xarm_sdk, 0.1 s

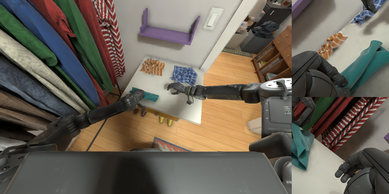R 544 -166 880, 28 38 -88, 52 71 47, 30, tips 13 18 105, 18 61 105, 3 61 105, -10 61 102, -23 63 92. L 497 42 865, 26 -11 -96, -89 35 -28, 0, tips 12 -33 105, 18 -44 106, 3 -43 105, -11 -44 102, -23 -45 92. Base. Head 0 57. Camera 123 26 1456, 54 -1 -84, 0 -100 2
right.set_servo_cartesian([544.0, -166.3, 879.6, 151.9, -0.2, 143.8])
right.set_gripper_position(316)
right.move_thumb(12.8, 18.1, 104.7)
right.move_index(17.7, 60.7, 105.2)
right.move_middle(3.3, 60.5, 105.2)
right.move_ring(-10.3, 60.7, 102.5)
right.move_little(-23.0, 62.7, 91.9)
left.set_servo_cartesian([497.0, 42.2, 865.1, -163.9, -0.2, -111.6])
left.set_gripper_position(0)
left.move_thumb(12.2, -32.7, 104.6)
left.move_index(17.7, -44.3, 106.1)
left.move_middle(3.3, -43.2, 105.1)
left.move_ring(-10.6, -44.1, 102.3)
left.move_little(-23.4, -45.3, 92.0)
base.move(0.0, 0.0, 0.0)
head.move(0.1, 57.3)

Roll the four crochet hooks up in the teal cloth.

right.set_servo_cartesian([544.2, -166.5, 879.5, 151.9, -0.2, 143.8])
right.set_gripper_position(321)
right.move_thumb(12.7, 17.4, 104.3)
right.move_index(17.4, 61.4, 105.2)
right.move_middle(3.3, 61.1, 105.8)
right.move_ring(-10.8, 60.6, 102.4)
right.move_little(-22.9, 62.6, 91.9)
left.set_servo_cartesian([500.0, 40.8, 865.8, -167.7, -0.1, -110.1])
left.set_gripper_position(83)
left.move_thumb(13.2, -29.7, 104.6)
left.move_index(17.7, -51.3, 105.1)
left.move_middle(3.2, -49.6, 104.6)
left.move_ring(-10.6, -48.6, 102.4)
left.move_little(-23.4, -50.3, 92.0)
